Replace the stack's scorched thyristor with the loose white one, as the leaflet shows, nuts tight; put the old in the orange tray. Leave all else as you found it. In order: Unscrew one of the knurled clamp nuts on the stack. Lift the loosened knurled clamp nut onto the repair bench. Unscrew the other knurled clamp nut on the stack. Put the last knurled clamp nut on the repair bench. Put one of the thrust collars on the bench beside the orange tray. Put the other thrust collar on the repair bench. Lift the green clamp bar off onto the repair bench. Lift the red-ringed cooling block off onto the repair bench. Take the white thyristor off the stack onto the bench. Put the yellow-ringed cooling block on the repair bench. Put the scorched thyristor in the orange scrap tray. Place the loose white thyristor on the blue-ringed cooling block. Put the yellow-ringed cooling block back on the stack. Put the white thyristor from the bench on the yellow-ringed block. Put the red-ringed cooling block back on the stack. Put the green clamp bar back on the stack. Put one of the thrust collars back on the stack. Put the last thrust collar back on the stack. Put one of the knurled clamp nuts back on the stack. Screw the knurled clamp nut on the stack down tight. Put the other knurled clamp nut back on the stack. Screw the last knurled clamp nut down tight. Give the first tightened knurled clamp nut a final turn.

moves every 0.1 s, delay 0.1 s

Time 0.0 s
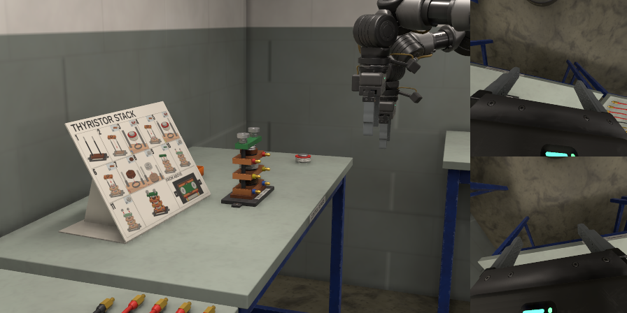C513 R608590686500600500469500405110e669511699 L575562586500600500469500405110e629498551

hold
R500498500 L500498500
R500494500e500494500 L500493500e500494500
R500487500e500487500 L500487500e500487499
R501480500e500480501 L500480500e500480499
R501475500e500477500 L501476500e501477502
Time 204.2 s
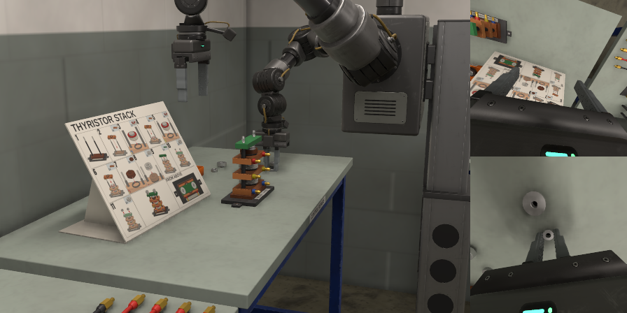C513 R528623737500600500594500467021e558520778 L475544593500600500469500405110e504461539

R500491500
R500481500e502484501
R500465500e504474501
R500454498e505467500
R498447491e503463498
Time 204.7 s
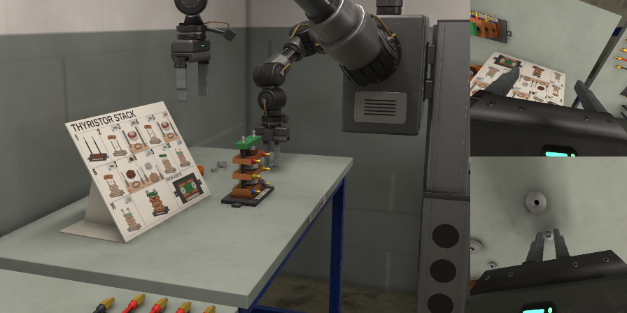C513 R527616738500600500594500467021e559515779 L475544593500600500469500405110e504461539

R495447483
R492451473
R490455465
R489459460
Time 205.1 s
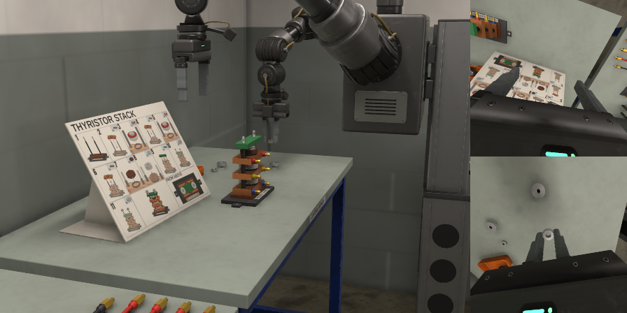C513 R526596732499600500594501467021e558501776 L475544593500600500469500405110e504460539

R488459459
R488460458e479466468
R488462457e480467466
R487469454e478473462
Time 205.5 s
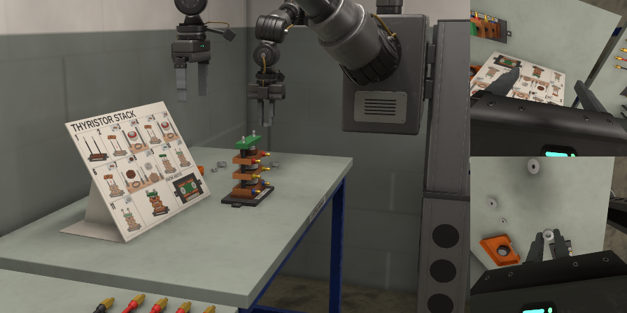C513 R521579716500600500594500467021e550488765 L475544593500600500469500405110e504461539

R486476450e475480459
R484485447e472487456
R483492444e470493451
R484498444e472498451
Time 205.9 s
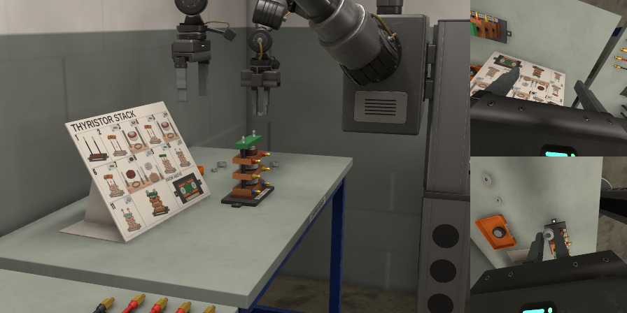C513 R516569697500600501594500467021e540479749 L475544593500600500469500405110e504460539

R484500444e474500450
R484500444e477501450
R484500444e480501448
R485500445e484502448
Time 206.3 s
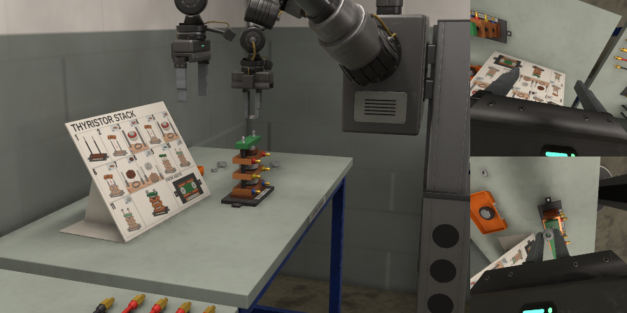C513 R510569675500600500594500467021e529479729 L475544593500600500469500405110e504460539

R485502448e487503450
R489510461
R493517475
R497518490
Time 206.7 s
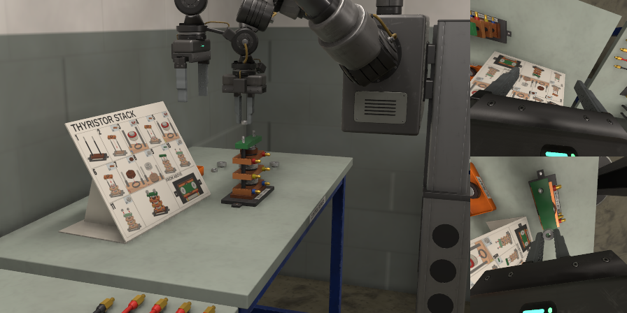C513 R504570655500600501594500467021e524480709 L475544592500600500469500405110e504461539

R499514498
R500508501
hold
hold
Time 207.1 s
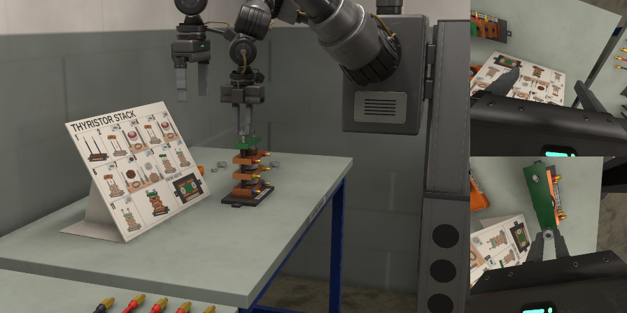C513 R503576652500600500594500467021e522485707 L475544593500600500469500405110e504461539

hold
hold
R500501501
R500503501
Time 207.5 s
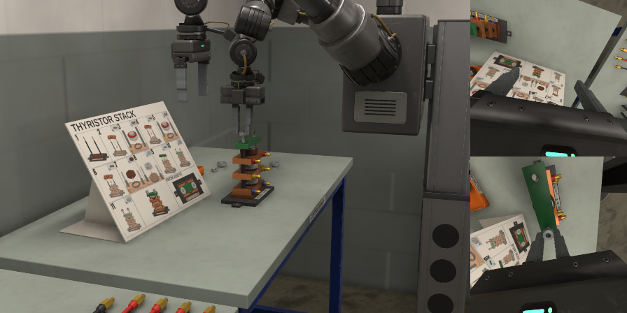C513 R503576652500600500594500467021e522485707 L475544593500600500469500405110e504461539

R500504500
R500504500
hold
hold
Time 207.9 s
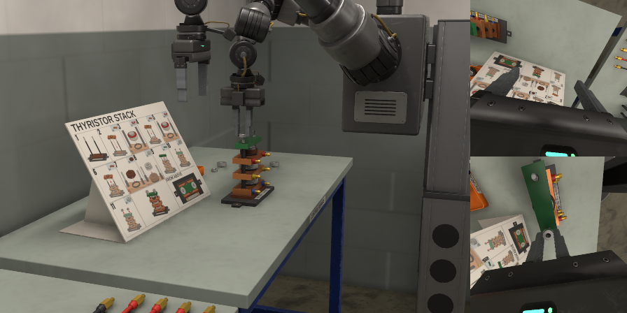C513 R503578652500600500594500467021e521486707 L475544592500600500469500405110e504461539

hold
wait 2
R500505500
R500509500
R500510500
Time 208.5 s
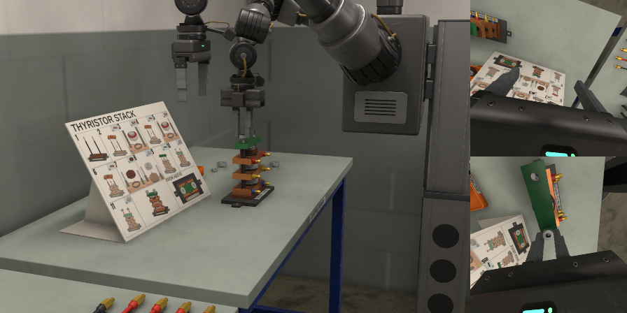C513 R503579652500600500594500467021e521486707 L475544592500600500469500405110e504461539

R500507500
R500504500
hold
hold
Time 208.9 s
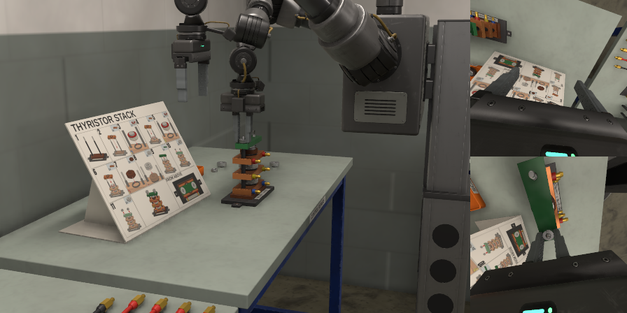C513 R503581652500600500594500467021e520489706 L475544593500600500469500405110e504461539

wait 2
R501500501500500500515
hold
R500500500
hold
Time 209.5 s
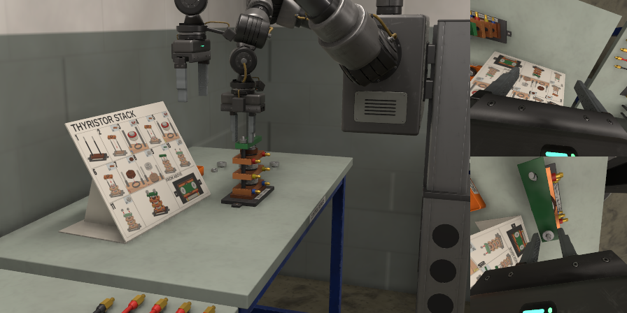C513 R503581652500600500594500467036e520489706 L475544593500600500469500405110e504461539

R500495500
R500486500
R499476503
R499469508
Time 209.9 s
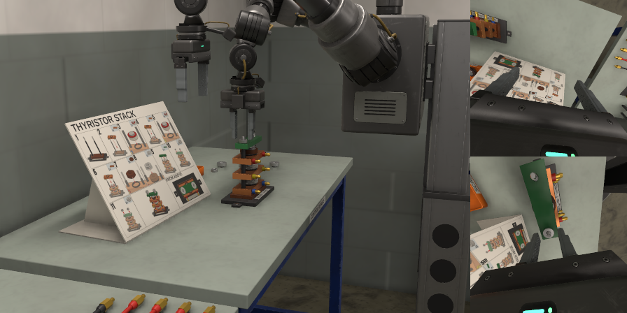C513 R503578652500600500594500467036e521487707 L475544593500600500469500405110e504461539

R495471521
R490482537e511486530
R486494551e511493539
R485500557e511498542
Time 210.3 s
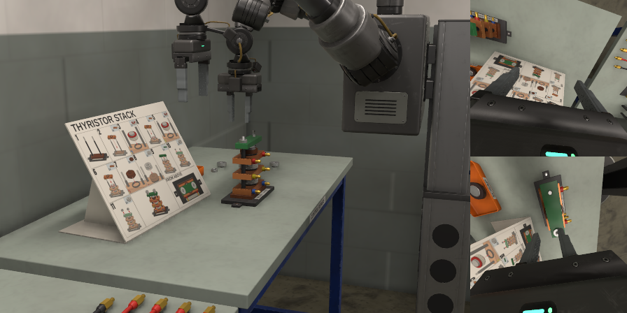C513 R501569662500600500594500467036e525480713 L475544592500600500469500405110e504461539

R484500560e512500541
R484500559e513500538
R484500559e514501536
R484500558e514502533
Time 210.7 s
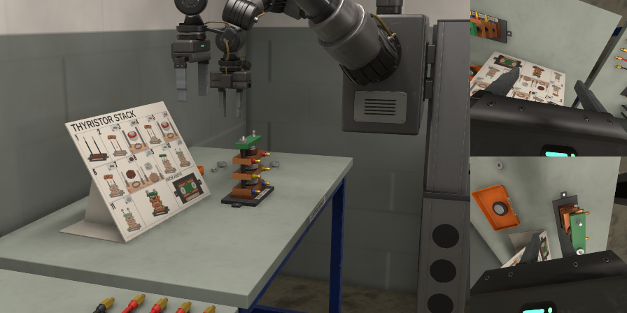C513 R494569685500600500594500467036e529480730 L475544593500600500469500405110e504461538

R484505557e512505529
R484512557e510509526
R485523554e506516523
R487533548e502522520
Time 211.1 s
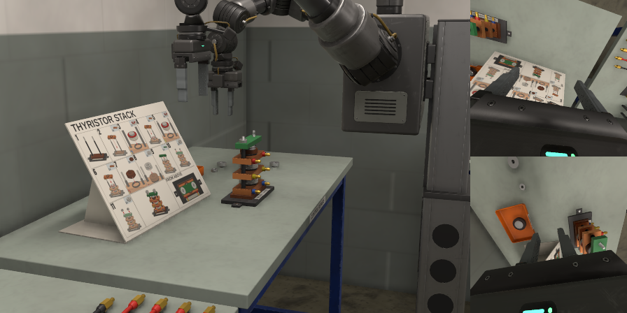C513 R488572707500600500594500467036e534482742 L475544593500600500469500405110e504461538

R488540543
R489543540
R489546538
R490548537
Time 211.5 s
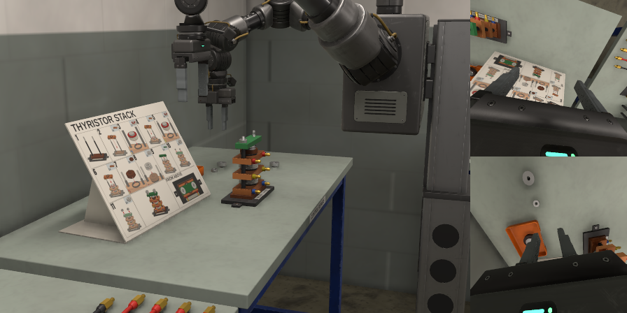C513 R483588725500600500594500467036e534492749 L475544593500600500469500405110e504460539

R492549530
R494549520e496540506
R497542510
R498530504
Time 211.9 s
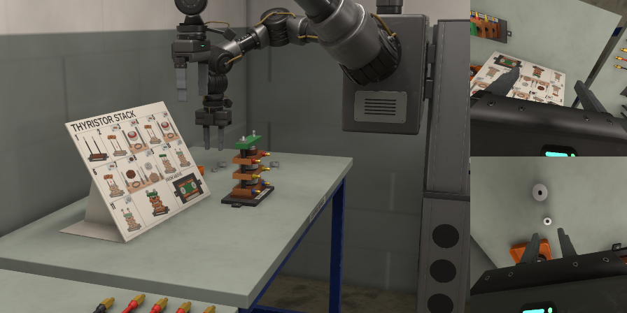C513 R480607735500600500594500467036e532506752 L475544593500600500469500405110e504461539

R499516500
hold
hold
hold
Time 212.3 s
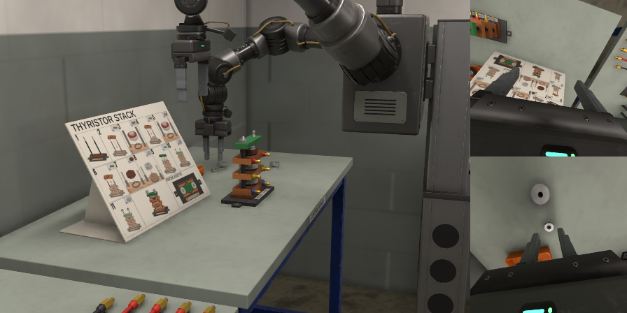C513 R480613736500600500594500467036e531513752 L475544593500600500469500405110e504461539

R500500500
R500501500
R500505499
R500511499
R500517499
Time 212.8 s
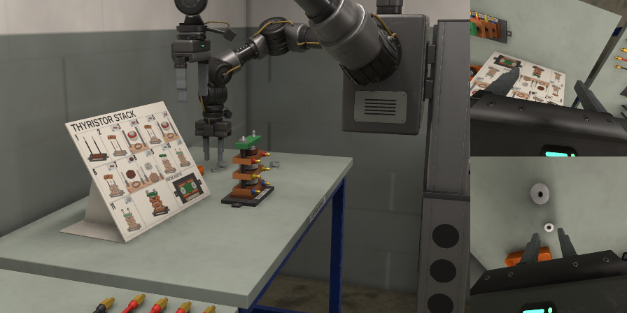C513 R480614736500600500594500467036e531513752 L475544593500600500469500405110e504461539

R500519499
R500518500
R500515500
R501509500
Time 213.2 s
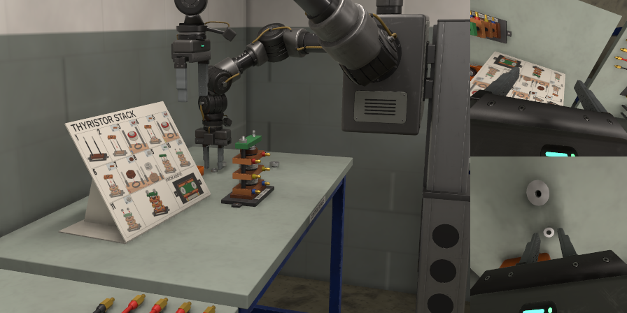C513 R480621736500600500594500467036e530518750 L475544593500600500469500405110e504461539

hold
hold
R500500500500500500464
hold
hold
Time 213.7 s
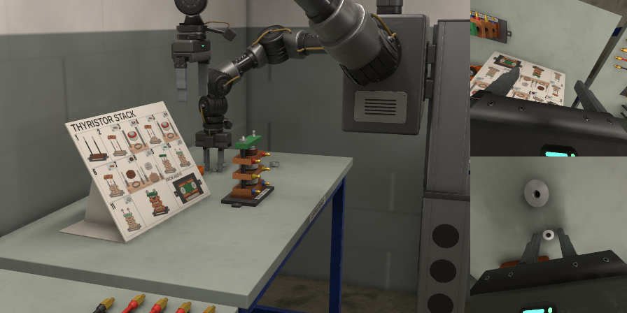C513 R480623735500600500594500467036e530520750 L475544593500600500469500405110e504461539

hold
hold
hold
R500490500
R500479500
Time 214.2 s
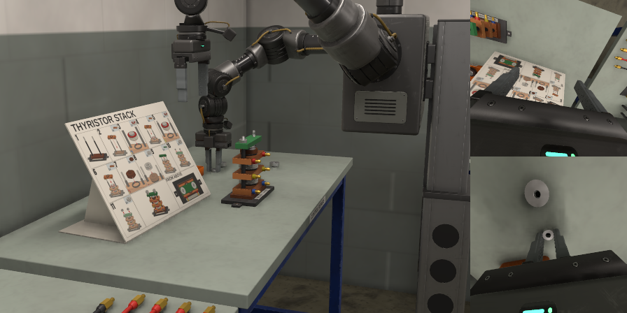C513 R480623735500600500594500467021e530520750 L475544593500600500469500405110e504461539

R500462500
R502451498e507464506
R504444492e507459503
R508444483e508459501
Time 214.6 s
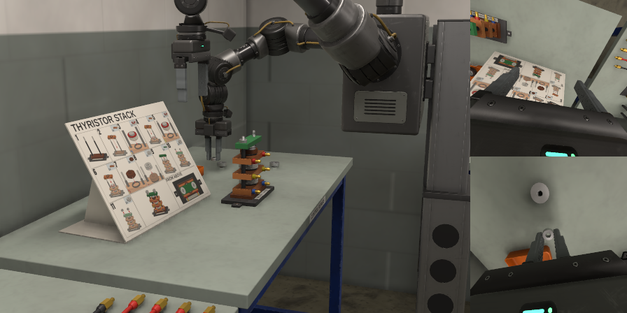C513 R480610735499600500594501467021e532511752 L475544593500600500469500405110e504461539

R513448475
R516450469
R518453466
R518454464
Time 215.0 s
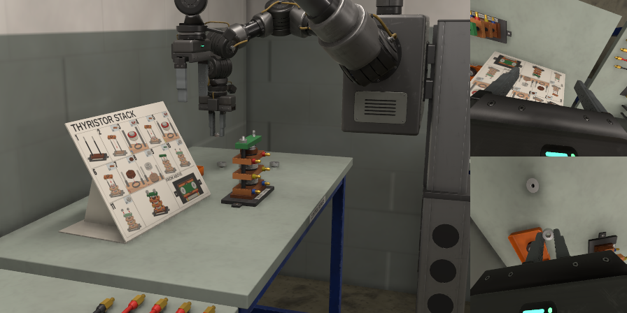C513 R484589727499600500594501467021e535497753 L475544593500600500469500405110e504461539

R520458460e504469488
R522464455e503465482
R524475451e500471479
R526485447e495481478
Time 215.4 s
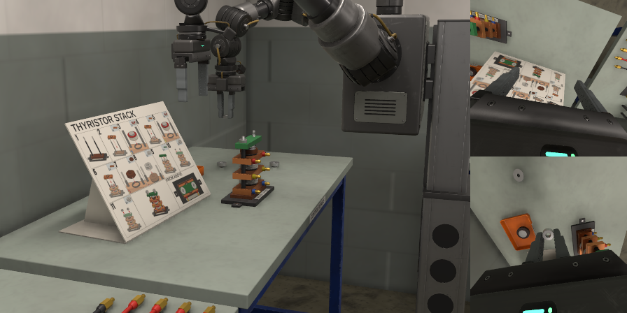C513 R492573712499600501594501467021e537484749 L475544593500600500469500405110e504461539

R527494445e491491477
R527498445e488494474
R527500446e486497471
R526502448e486498469
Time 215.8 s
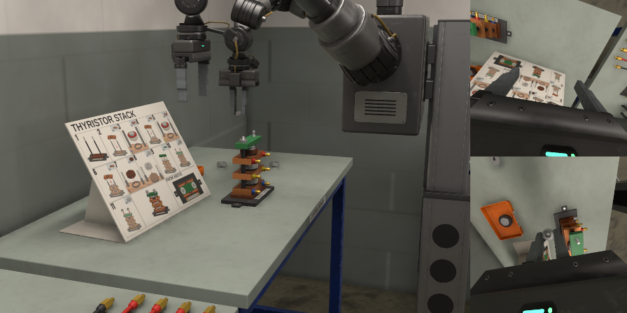C513 R502569691499600501594501467021e534478739 L475544593500600500469500405110e504461539

R521510459
R514518473
R506519487
R502515496
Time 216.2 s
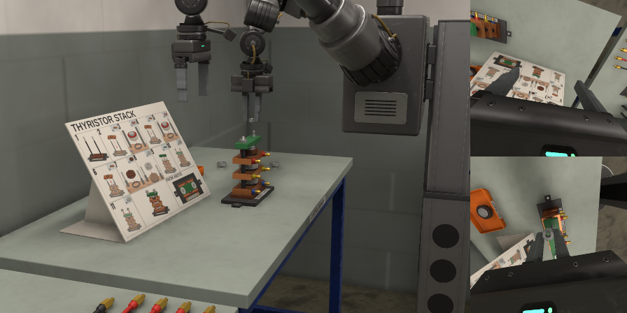C513 R510572675500600501594500467021e529480729 L475544592500600500469500405110e504461539

R500508501
hold
hold
hold
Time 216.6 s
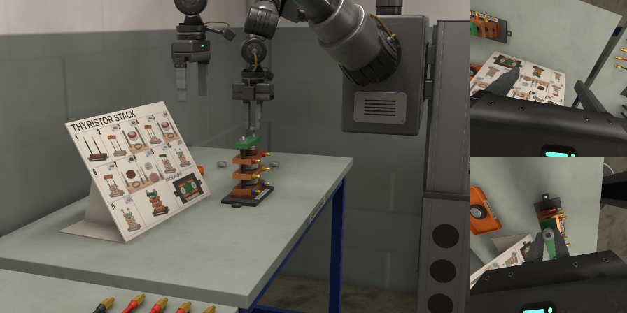C513 R511576674500600500594500467021e527483728 L475544593500600500469500405110e504461539

hold
R500502500
R500503500
R500504500
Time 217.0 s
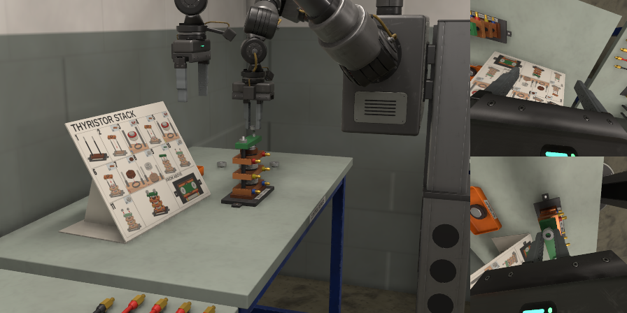C513 R511576674500600500594500467021e527483728 L475544593500600500469500405110e504461539

R500504500
hold
R500502500
hold
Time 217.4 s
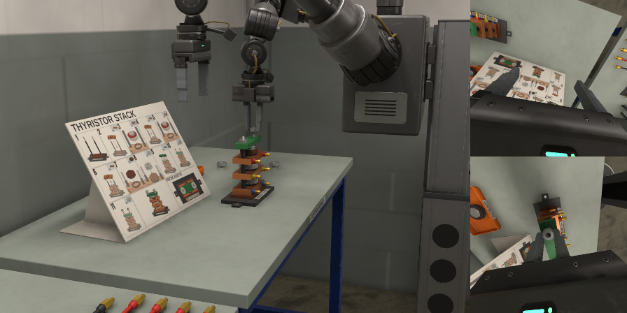C513 R511578674500600500594500467021e527484728 L475544592500600500469500405110e504461539

hold
hold
R500505500
R500509500
R500510500
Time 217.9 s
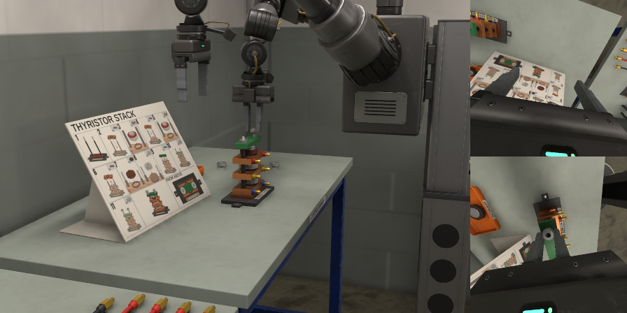C513 R511578673500600500594500467021e526484728 L475544593500600500469500405110e504461539

R500507500
hold
hold
hold
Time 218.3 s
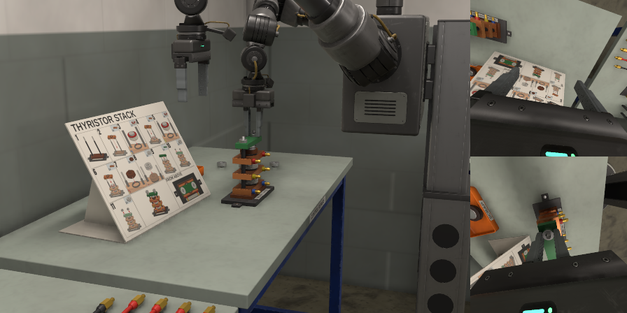C513 R511581673500600500594500467021e525487727 L475544593500600500469500405110e504461539

R500500500500500500515
hold
hold
hold
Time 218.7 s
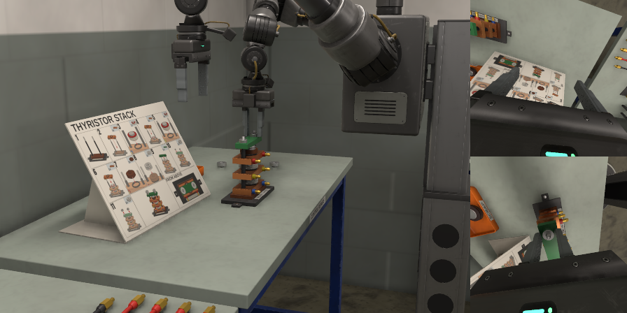C513 R511581673500600500594500467036e525487727 L475544593500600500469500405110e504461539

R500496500
R500488500
R500478502
R499469506
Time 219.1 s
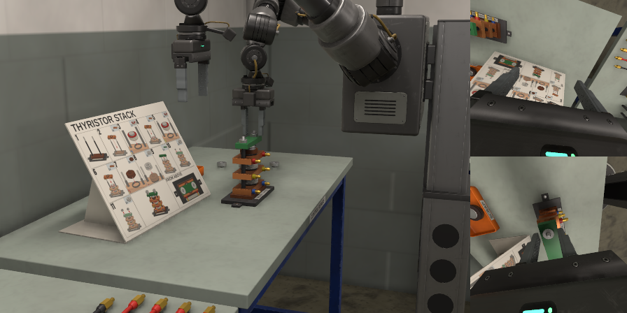C513 R511580673500600500594500467036e526486727 L475544593500600500469500405110e504461539

R495470517e515479514
R490481531e516487524
R486492545e517495532
R484499552e517501534
